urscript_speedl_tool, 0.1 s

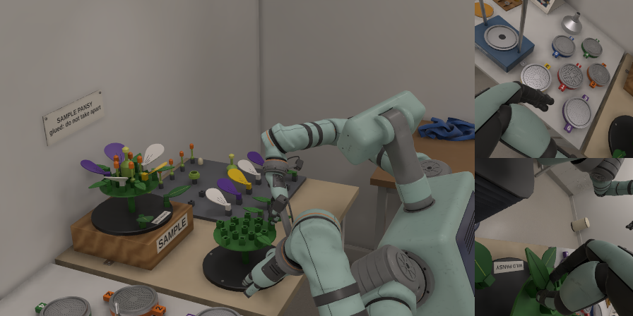R 65 790 1391, -30 95 -7, 20 -1 -98, 3, tips 13 28 104, 13 50 105, 6 37 58. L 35 642 959, 5 48 88, 73 -62 29, 81, tips 13 10 103, 18 -89 104, 3 -89 105. Base. Camera 1680, -1 41 91, 100 3 0

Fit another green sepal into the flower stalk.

speedl(in_tool([-0.002, 0.010, 0.007, 0.00, 0.00, 0.00]), a=5) # right
rq_move(255) # right
set_thumb([0.000, 0.000, 0.000]) # right
set_index([0.000, 0.000, 0.000]) # right
set_middle([0.000, 0.000, 0.000]) # right
speedl(in_tool([0.000, 0.000, 0.000, 0.00, 0.00, 0.00]), a=5) # left
rq_move(0) # left
set_thumb([0.000, 0.000, 0.000]) # left
set_index([0.000, 0.000, 0.000]) # left
set_middle([0.000, 0.000, 0.000]) # left
set_base([0.000, 0.000, 0.00])
